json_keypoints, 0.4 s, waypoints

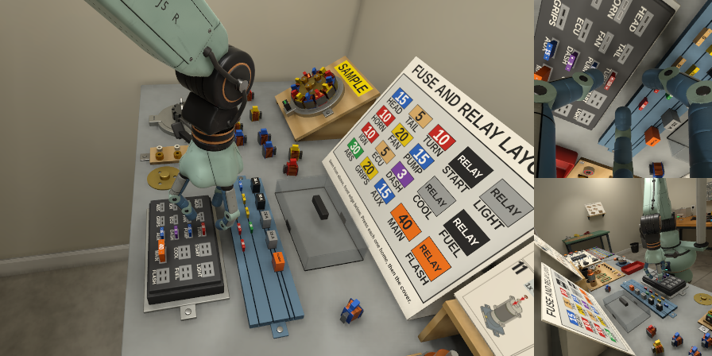R 381 229 78, -5 0 -100, 99 -9 -5, 42, tips 0 -29 147, 25 15 147, -25 15 147. Base. Camera 311 -172 520, 29 69 -66, 95 -31 9
{"arm": {"points": [386.9, 228.7, 197.7, 350.2, 231.5, 79.4, 412.0, 226.1, 76.4], "thumb": [0.0, -29.2, 146.9], "index": [25.0, 14.7, 146.6], "middle": [-25.0, 14.5, 146.7]}, "base": [0.0, 0.0, 0.000]}

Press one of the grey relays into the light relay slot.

{"arm": {"points": [488.3, 231.6, 190.0, 456.2, 234.1, 70.1, 519.4, 228.3, 69.8], "thumb": [0.0, -29.2, 146.2], "index": [25.8, 15.3, 146.6], "middle": [-25.1, 15.2, 146.7]}}
